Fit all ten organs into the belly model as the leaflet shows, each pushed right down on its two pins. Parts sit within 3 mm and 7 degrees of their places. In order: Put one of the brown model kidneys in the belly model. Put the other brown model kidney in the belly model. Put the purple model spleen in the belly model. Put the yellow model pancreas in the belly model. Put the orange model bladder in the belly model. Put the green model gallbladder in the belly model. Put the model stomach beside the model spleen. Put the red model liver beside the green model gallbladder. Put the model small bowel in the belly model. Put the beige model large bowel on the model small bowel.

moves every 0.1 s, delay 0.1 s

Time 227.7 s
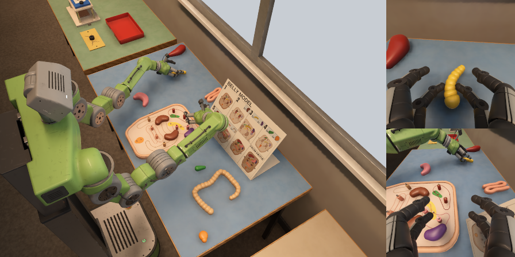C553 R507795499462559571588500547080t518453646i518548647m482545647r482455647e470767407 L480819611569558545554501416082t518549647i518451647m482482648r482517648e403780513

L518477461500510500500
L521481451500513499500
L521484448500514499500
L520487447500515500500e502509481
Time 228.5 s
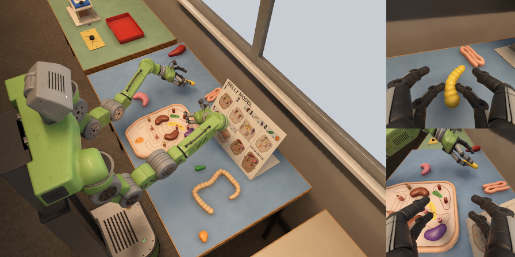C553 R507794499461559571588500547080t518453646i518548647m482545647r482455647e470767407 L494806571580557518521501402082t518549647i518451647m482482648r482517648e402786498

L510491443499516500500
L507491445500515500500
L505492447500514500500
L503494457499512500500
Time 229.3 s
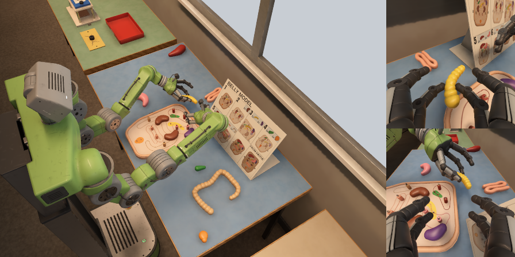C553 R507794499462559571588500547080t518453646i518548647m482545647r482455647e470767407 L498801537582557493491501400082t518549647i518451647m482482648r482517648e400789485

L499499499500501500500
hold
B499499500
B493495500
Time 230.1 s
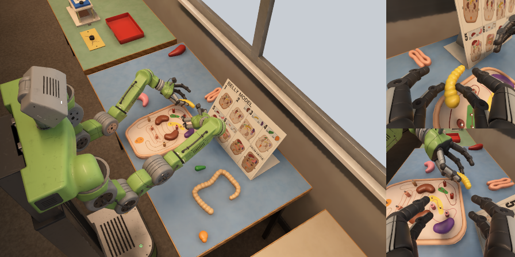C553 R502795490461559571588501547080t518453646i518548647m482545647r482455647e466767399 L493801528582557491490500401082t518549647i518451647m482482648r482517648e395789477

B454470500
B459474500
B469481501
B483489501
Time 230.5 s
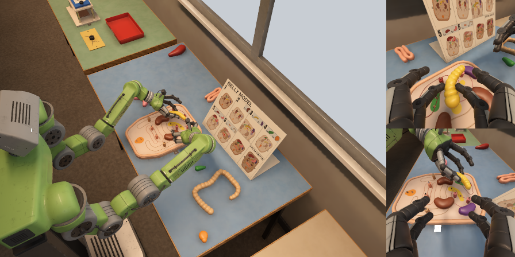C553 R490794469462558572588500547080t518453646i518548647m482545647r482455647e455767379 L482800506582557492490501401082t518549647i518451647m482482648r482517648e385789458

hold
L501502503
hold
hold
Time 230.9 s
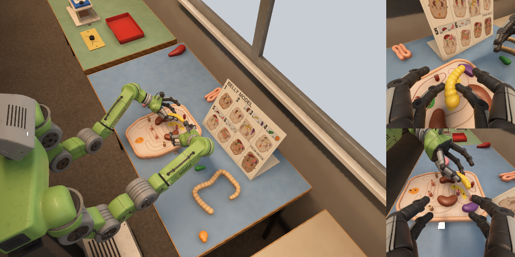C553 R490795468461559571588500547080t518453646i518548647m482545647r482455647e453766375 L481801505582557492490500401082t518549647i518451647m482482648r482517648e382789453

hold
hold
hold
hold
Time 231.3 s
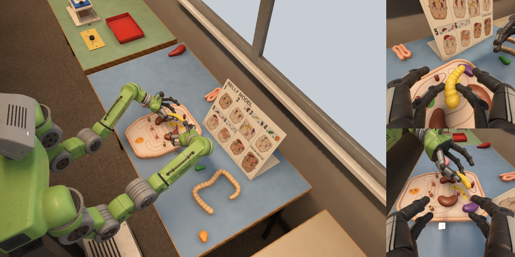C553 R489794467462559571588500548080t518453646i518548647m482545647r482455647e453767375 L480800504582557492490501401082t518549647i518451647m482482648r482517648e382789453

hold
hold
L499509499
L499519499
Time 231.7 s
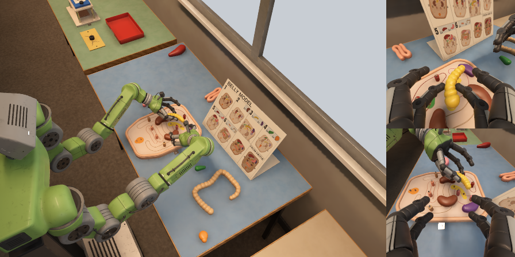C553 R489795467461559571588500548080t518453646i518548647m482545647r482455647e453767375 L481801505582557492490501401082t518549647i518451647m482482648r482517648e382789453

L499525499
L500523499500499500500
L500515499
hold
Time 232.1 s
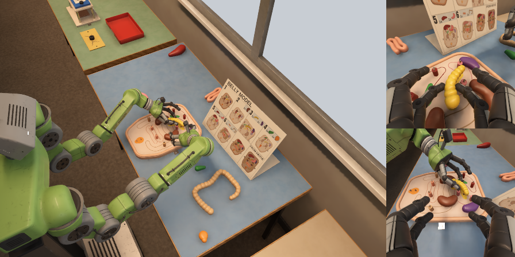C553 R489795467461559571588500548080t518453646i518548647m482545647r482455647e453767375 L481811505582557492490500400082t518549647i518451647m482482648r482517648e381792452

L499499499
L499499499
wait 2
L499500499
L498502498
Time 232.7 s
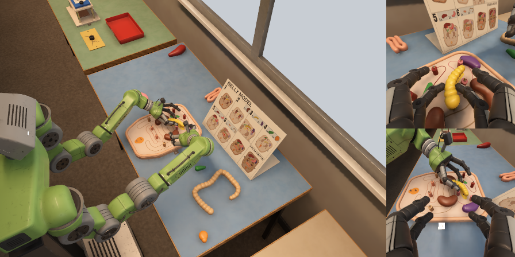C553 R489795467461559571588500548080t518453646i518548647m482545647r482455647e453767375 L481812505582557492491500400082t518549647i518451647m482482648r482517648e381793451

L498504498500501499500
L499505499
L500506499
L500506499
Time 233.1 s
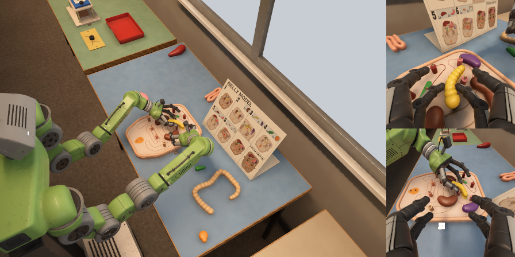C553 R489794467461559571588500548080t518453646i518548647m482545647r482455647e453767375 L480814505582556492490500401082t518549647i518451647m482482648r482517648e381794451

L499505499
L499503499
hold
hold
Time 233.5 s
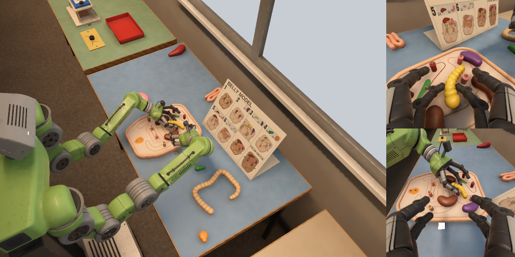C553 R489794467461559571588500548080t518453646i518548647m482545647r482455647e453767375 L480816505582556492490500401082t518549647i518451647m482482648r482517648e380794451

hold
Lm500494500r500506500
Lm500491500r500509500
Lm500490500r500510500
Lm500493500r500506500
Lm500500499r500499499
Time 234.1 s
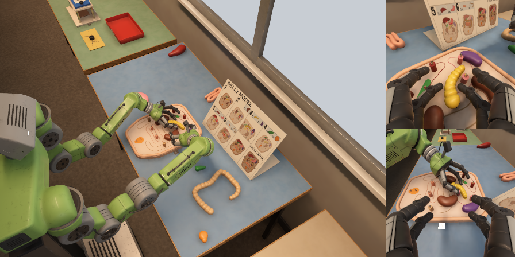C553 R489795467461559571588500548080t518453646i518548647m482545647r482455647e453767375 L480817505582556492490500401082t518549647i518451647m482475648r482524648e380794451

Lm500504499r500496499
Lr500496499
hold
hold
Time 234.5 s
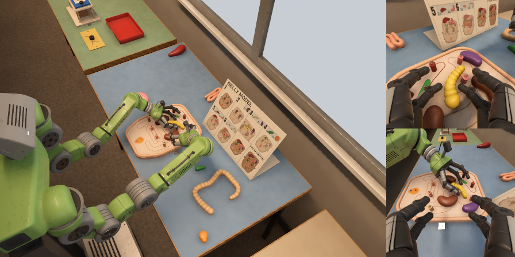C553 R489794467461559571588500548080t518453646i518548647m482545647r482455647e453767375 L480817505582556492490500401082t518549647i518451647m482476647r482522647e380794451

R507500489500501500500t500506500i500494500m500495500r500505500 L500487499
R515501478500503500500t500510500i500489500 L500474500501498500500
R522503465500505500500t500505500 L503464507501493501500
R527504456499507499500t500505500i500495500m500495500r500505500 L506461515500486501500
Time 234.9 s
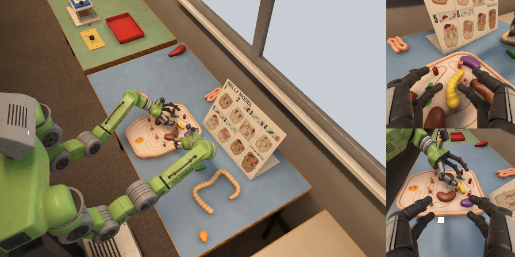C553 R494795461464559572589500545066t518459647i518541647m482541647r482459647e454767372 L481810505582557494492501400082t518549647i518451647m482477647r482522647e381793451

R529505451499507499500t500503500i500496500m500495499r500505499 L507465523500480501500
R527505449499507500500t500512498i500486497m500484497r500516497 L506473526500477502500
R525505448499507500500t500502500i500497500m500498500r500502500 L503481522500480501500
R523505447499507500500i500502501m500502501r500498501 L500488516500485500500
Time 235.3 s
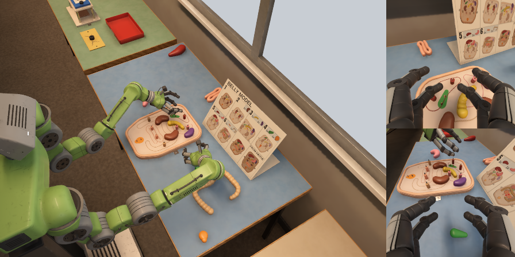C553 R506797440472560575594500535049t518467646i518531645m482531645r482469645e454770362 L484796516579558517520500402082t518549647i518451647m482477647r482522647e384788452

R520505446499508500500t500495501m500507501r500493501 L499494508500492500500
R517505445499508500500
R514505444499508500500
R512506443499507500500
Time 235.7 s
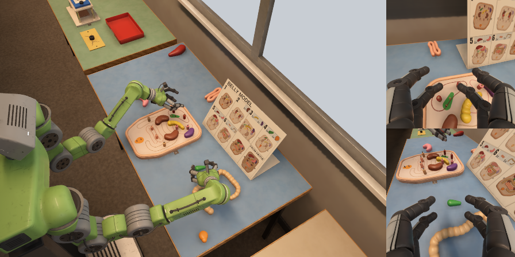C553 R514800417482561577597500523057t518463647i518536647m482537646r482463646e452772350 L484794519577559524530500405082t518549647i518451647m482477647r482522647e385787452

R509506443499507500500
R507506443498508500500
R504506443498509500500
R500506442498508500500e488506480 L499499500
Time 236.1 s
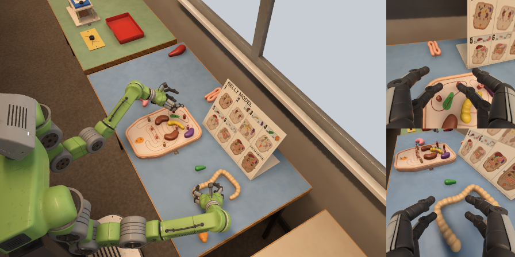C553 R519803393491562578599500511057t518463647i518536647m482537646r482463646e448773340 L484795519577559524530500405082t518549647i518451647m482477647r482522647e385787452

R496506442499508500500
R494506443499509500500
R492506445498509500500
R490506449498508500500
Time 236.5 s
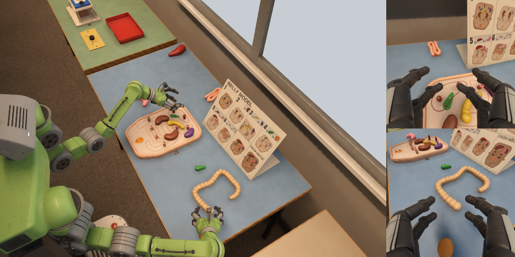C553 R517805368502563578600500498057t518463647i518536647m482537646r482463646e441776332 L484794519577559524530500405082t518549647i518451647m482477647r482522647e386787453

R490505460499506501500
R491503472499504501500
R495502486499502500500
R498501495
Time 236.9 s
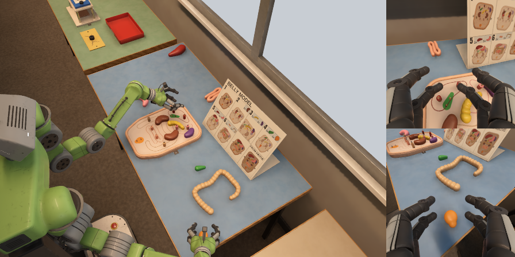C553 R514807353509564576599500489057t518463647i518536647m482537646r482463646e436776328 L484794519577559524530500405082t518549647i518451647m482477647r482522647e386787453

hold
hold
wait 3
L498500501
hold
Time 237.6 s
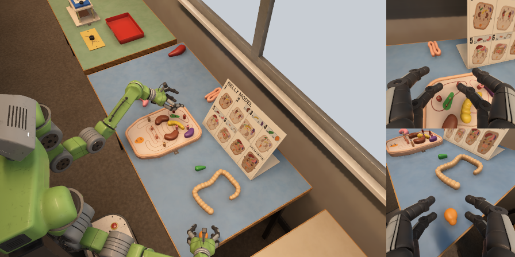C553 R514808352508564576599500489057t518463647i518536647m482537646r482463646e435776328 L484794519577559524530500405082t518549647i518451647m482477647r482522647e386787453

R498499501
hold
R499499500
R500500500
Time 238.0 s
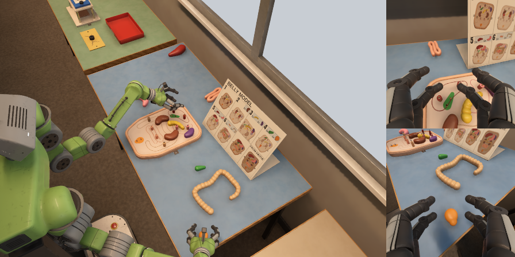C553 R513808352508564576599500489057t518463647i518536647m482537646r482463646e435776328 L483795520577559524530500405082t518549647i518451647m482477647r482522647e386787453

R500507504500499500500
R499514508500498500500
R499522510500498500500
R499527508500498500500e503517502 Le501499500
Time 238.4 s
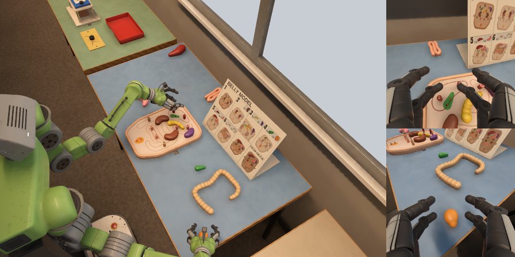C553 R514811354507564576600500491057t518463647i518536647m482537646r482463646e435777328 L483795520577559524530500405082t518549647i518451647m482477647r482522647e386787453

R499525505
R499520501
R499511499
R499504499500500500500
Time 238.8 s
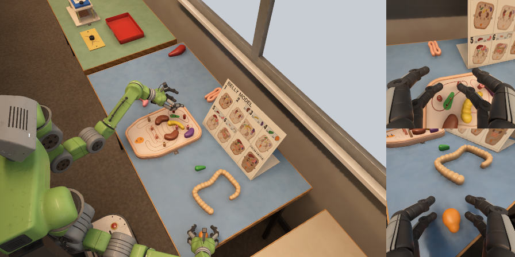C553 R514821357505564576600500493057t518463647i518536647m482537646r482463646e436783329 L483795520577559524530500405082t518549647i518451647m482477647r482522647e385787453

hold
hold
Rm500488500r500512500
hold
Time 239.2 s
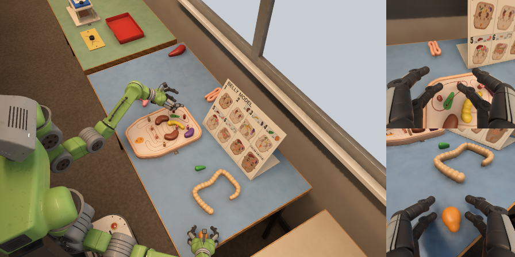C553 R514822356505564576600500493057t518463647i518536647m482537646r482463646e436784329 L483795520577559524530500405082t518549647i518451647m482477647r482522647e385787453

Rm500488500r500512500
Rm500493500r500507500
hold
Rm500493499r500507499
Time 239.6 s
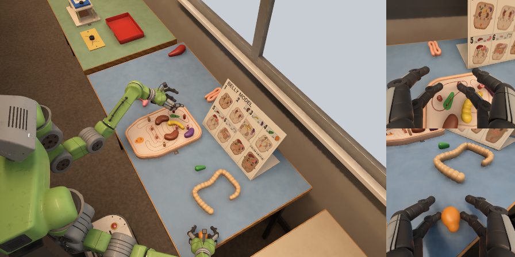C553 R514822356505564576600500493058t518463647i518536647m482526647r482474647e436784329 L483795520577559524530500405082t518549647i518451647m482477647r482522647e385787453

Rm500490499r500510499
Rm500488498r500512498
Rm500486497r500514497
Rm500485496r500516496
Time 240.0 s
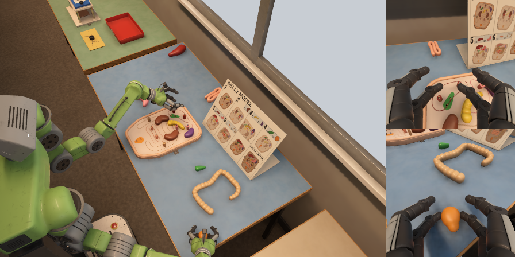C553 R514822356505564576600500493058t518463647i518536647m482525648r482475648e436783329 L483795520577559524530500405082t518549647i518451647m482477647r482522647e385787453

Rm500484495r500516495
hold
R499498501
R501487502500501500500
R505477507500502500500
R515477523500507500500
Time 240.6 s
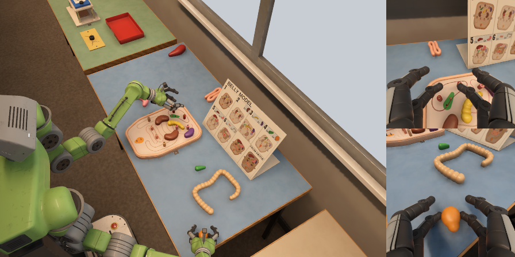C553 R514821357506564576600500492058t518463647i518536647m482525647r482475648e436783329 L483795520577559524530500405082t518549647i518451647m482477647r482522647e385787453

R525482539500512500500
R529487548500515500500 L499500500
R530489551501517499500
R528490553501518499500
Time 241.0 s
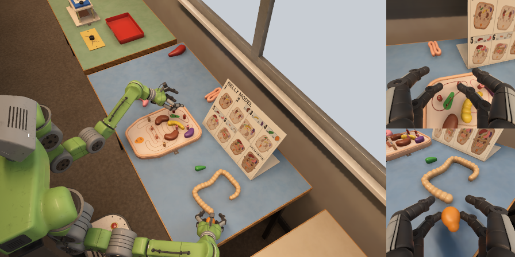C553 R524813371516565574597501478058t518463647i518537647m482525647r482475648e438782333 L483795520577559525530500405082t518549647i518451647m482477647r482522647e385787453

R525490554500520499500
R520490555500521498500
R515491555500522498500
R509492554500523499500
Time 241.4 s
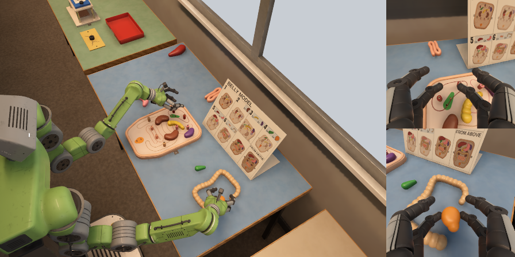C553 R536809394536565567588501452058t518463647i518537647m482525647r482475648e438783341 L483795520577559525530500405082t518549647i518451647m482477647r482522647e385787453

R503492551500523499500
R495493546500523499500
R488493542501523499500
R480493537501522498500
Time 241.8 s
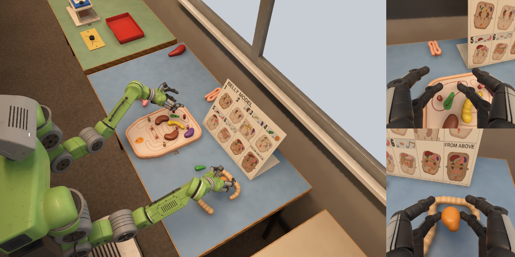C553 R539807415555565551568501426058t518463647i518537647m482525647r482475648e435782351 L483795520577559525530500405082t518549647i518451647m482477647r482522647e385787453

R474493533500522499500
R468493527500522499500
R465494521500520499500
R468496513500516500500
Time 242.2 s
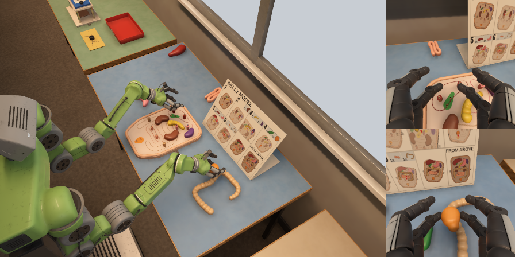C553 R529804429570564531540500409058t518463647i518537647m482525647r482475648e429781359 L483795520577559525530500405082t518549647i518451647m482477647r482522647e385787453

R476497507500512500500
R487498503500507500500
hold
hold
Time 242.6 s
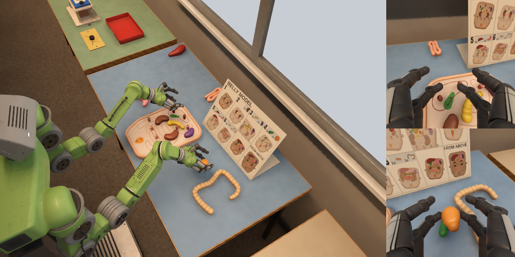C553 R519803433575564518523500403058t518463647i518537647m482525647r482475648e425781362 L483795520577559524530500405082t518549647i518451647m482477647r482522647e385787453

hold
hold
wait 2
R500500498
hold
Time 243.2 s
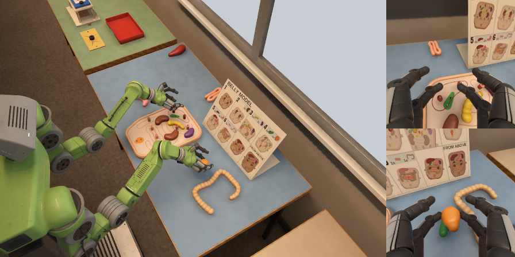C553 R519803433575564518523500403058t518463647i518537647m482525647r482475648e426780363 L483795520577559524530500405082t518549647i518451647m482477647r482522647e385787453

hold
R499499499
hold
B499502500
B495508500
B490517500
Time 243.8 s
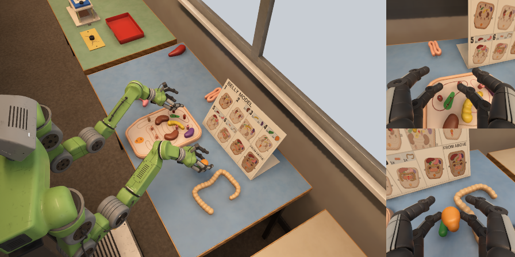C553 R519803433575564518523500403058t518463647i518537647m482525647r482475648e425781363 L483795520577559524530500405082t518549647i518451647m482477647r482522647e385787453

L497499500500499500500 B484526500
L495499502 B479534500
B474541500
B471548500
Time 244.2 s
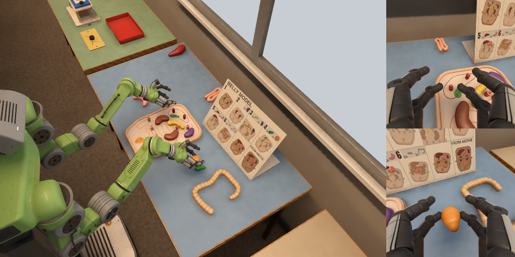C553 R506803440575564518523500403058t518463647i518537647m482525647r482475648e415781368 L471795527577559525531501405082t518549647i518451647m482477647r482522647e375787458

B468553500
B466556500
B465557500
B464558500
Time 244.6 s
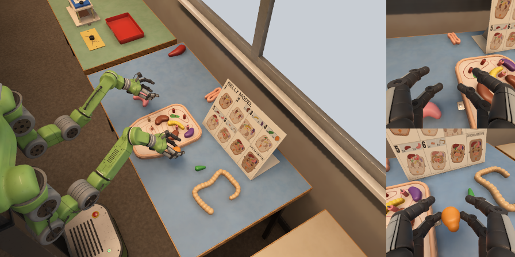C553 R483803453575564518523500403058t518463647i518537647m482525647r482475648e392781381 L447795540577559525531500405082t518549647i518451647m482477647r482522647e352787471

B464558500
B466556500
B468553500
B471547500
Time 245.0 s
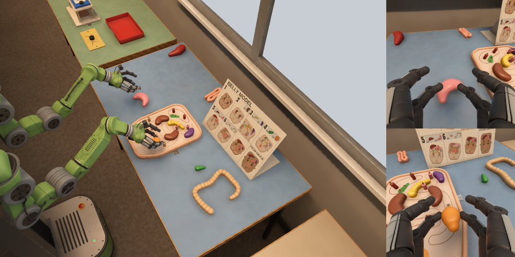C553 R457803468575564518523500403058t518463647i518537647m482525647r482475648e367781396 L422795555577559525531500405082t518549647i518451647m482477647r482522647e327787485

B475541500
B479534500
B484527499
B489518499
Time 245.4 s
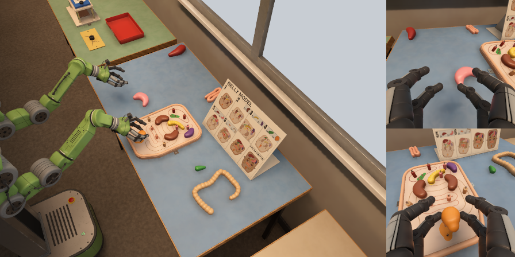C553 R440803477575564517523500403058t518463647i518537647m482525647r482475648e349781406 L405795565577559525531500405082t518549647i518451647m482477647r482522647e309787496

B495508500
hold
hold
hold
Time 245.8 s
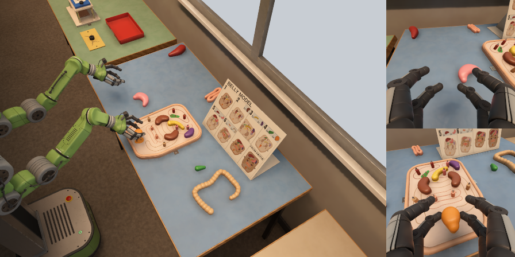C553 R437803479575564517523500403058t518463647i518537647m482525647r482475648e344781409 L402795566577559525531500405082t518549647i518451647m482477647r482522647e304787499

hold
hold
hold
hold
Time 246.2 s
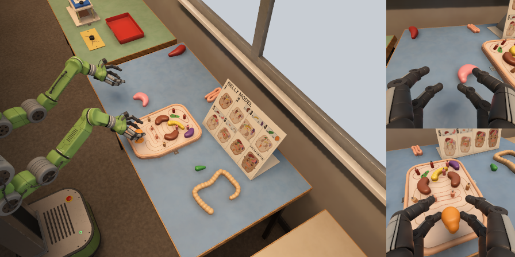C553 R437803479575564517523500403058t518463647i518537647m482525647r482475648e344781409 L402795566577559525531500405082t518549647i518451647m482477647r482522647e304787499

hold
hold
R499508499e499498498 Le499495499
R497516499
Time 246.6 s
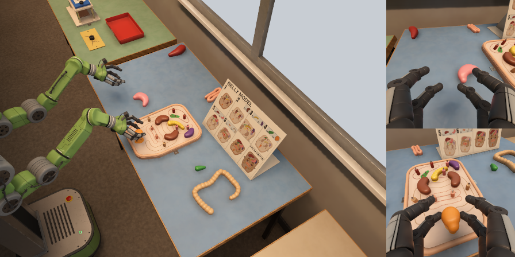C553 R438803479575564518523500403058t518463647i518537647m482525647r482475648e344781409 L402795566577559525531500405082t518549647i518451647m482477647r482522647e304787499

R497521499
R498520499
R500511499
R500504499
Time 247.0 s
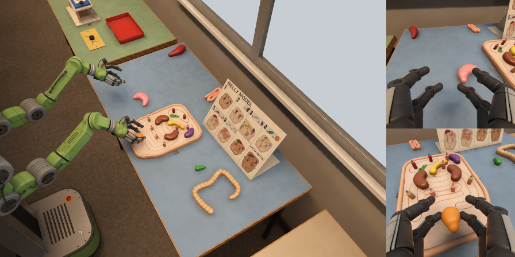C553 R437812479575564517523500403058t518463647i518537647m482525647r482475648e343782408 L402795566577559525531500405082t518549647i518451647m482477647r482522647e304786498

hold
R499499499
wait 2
R499501499
R498503499501499500500
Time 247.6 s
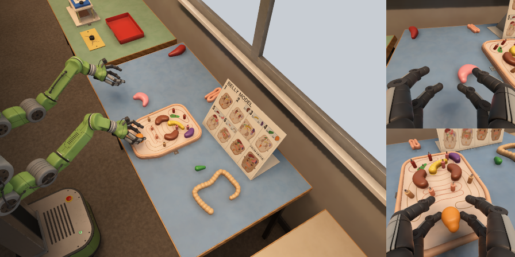C553 R437812479575564517523500403058t518463647i518537647m482525647r482475648e343782408 L402795566577559525531500405082t518549647i518451647m482477647r482522647e304786498

R498505499
R499506498500500500500
R499506499
R499506499
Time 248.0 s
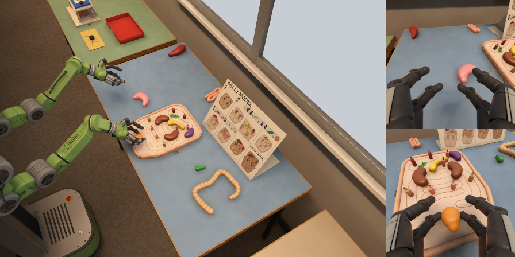C553 R437814479575564518523501403058t518463647i518537647m482525647r482475648e342783407 L402795566577559525531500405082t518549647i518451647m482477647r482522647e304786498

R499505499
R500504499
hold
hold
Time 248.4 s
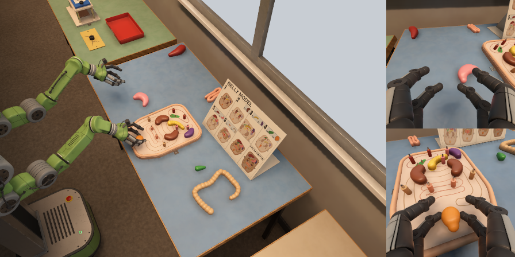C553 R437817479574564518523501403058t518463647i518537647m482525647r482475648e342784407 L402795566577559525531500405082t518549647i518451647m482477647r482522647e304786498

hold
Rm500506500r500494500
Rm500509500r500491500
Rm500511500r500489500
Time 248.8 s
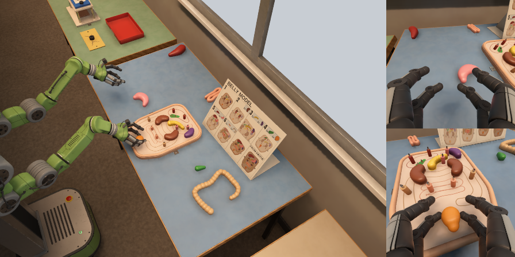C553 R437817479574564518523501403058t518463647i518537647m482527647r482474648e342784407 L402795566577559525531500405082t518549647i518451647m482477647r482522647e304786498

R499500499m500506500r500495500
Rm500499500r500501500
Rm500495499r500504499
Rm500491498r500504499
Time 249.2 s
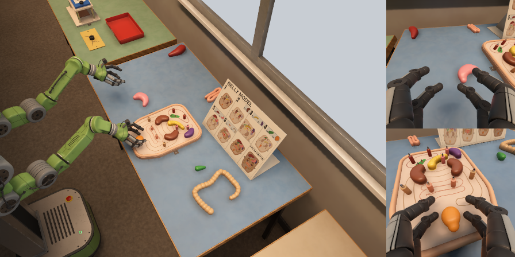C553 R437817479575564518523501403058t518463647i518537647m482533647r482467648e342784407 L402795566577559525531500405082t518549647i518451647m482477647r482522647e304786498

Rm500489498
Rm500497500
Rm500502501
Rm500506501
hold
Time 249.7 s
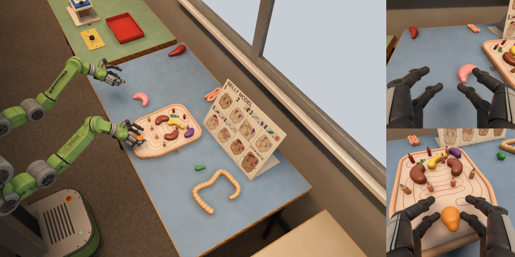C553 R437817479574564518523500403058t518463647i518537647m482527646r482470647e342784407 L402795566577559525531500405082t518549647i518451647m482477647r482522647e304786498

R500497499m500503500 L501499497500501500500t500493500i500507500m500481500r500520500
R500487499 L508500490500505501500t500495500i500504500m500478500r500523500
R501474498m500499500 L516501480500510502500m500481499
R511465495500496499500 L525502468499516502500
